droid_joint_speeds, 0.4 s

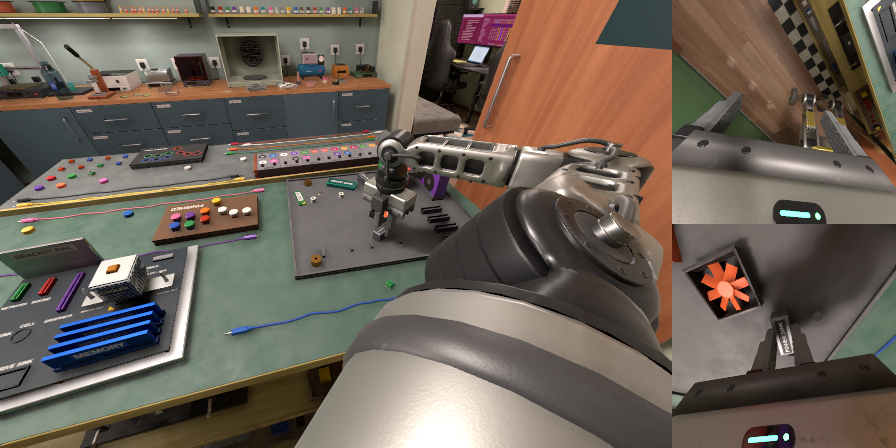R joints 112 110 -119 109 -100 85 101, 260 -521 32, 0 0 -100, -99 17 0, 21. L joints 135 68 -105 94 -71 115 -151, 380 384 317, 0 0 -100, 0 -100 0, 110. Torso joints 415. Base. Head -55 40. Camera 89 -70 438, 44 -63 -64, -82 -57 0

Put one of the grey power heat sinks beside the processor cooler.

[0.13, -0.03, 0.15, 0.06, 0.07, 0.28, 0.09, 1.00, 0.00, 0.00, 0.00, 0.00, 0.00, 0.00, 0.00, 0.00, 0.000, 0.000, 0.000, 0.000, 0.00, 0.00]
